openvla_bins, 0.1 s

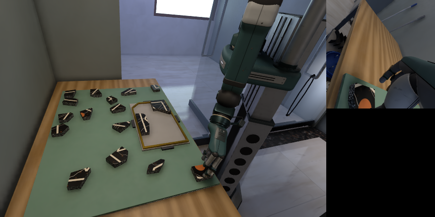R 138 187 561, -36 82 45, -16 42 -89, 41, tips 15 8 124, 15 86 125, 6 43 74. Base. Camera 515, 11 -82 -56

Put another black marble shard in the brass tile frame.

128 129 129 137 105 131 111 128 128 128 128 128 128 128 128 128 128 128 128
